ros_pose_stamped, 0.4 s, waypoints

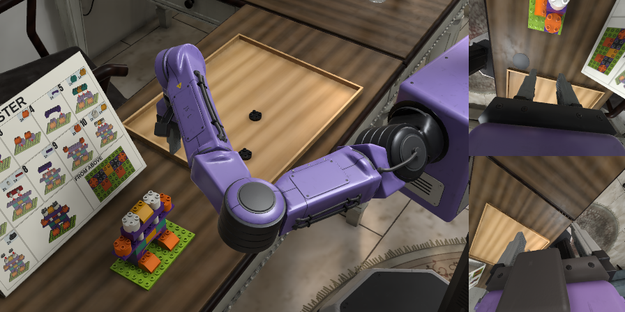R 594 -303 302, 0 0 -100, -52 -85 0, 94. L 429 409 150, 0 1 -100, 97 25 0, 41. Camera -311 977 1069, 51 -49 -71, -69 -73 0
right_pose: {position: {x: 0.5940, y: -0.3028, z: 0.3016}, orientation: {x: 0.962, y: -0.272, z: 0.000, w: 0.001}}
right_gripper: {position: 0.0940}
left_pose: {position: {x: 0.4289, y: 0.4089, z: 0.1495}, orientation: {x: -0.611, y: -0.792, z: -0.004, w: 0.004}}
left_gripper: {position: 0.0408}

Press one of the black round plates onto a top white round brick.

right_pose: {position: {x: 0.5942, y: -0.3029, z: 0.3014}, orientation: {x: 0.962, y: -0.272, z: -0.001, w: 0.001}}
left_pose: {position: {x: 0.4741, y: 0.2568, z: 0.1073}, orientation: {x: -0.612, y: -0.791, z: -0.002, w: 0.000}}
